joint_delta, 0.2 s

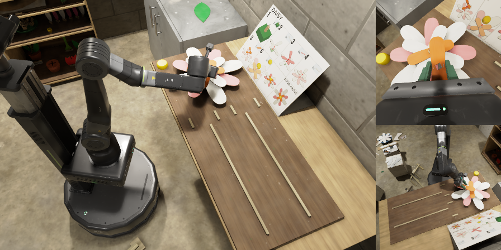R joints -14 19 87 -138 -61 -81, 507 292 949, 13 64 -76, 98 -21 0, 34. Torso joints 225. Base. Camera 541 -619 1873, -7 56 -83, 99 14 1

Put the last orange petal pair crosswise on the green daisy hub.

R462541459510463454466 B500500500
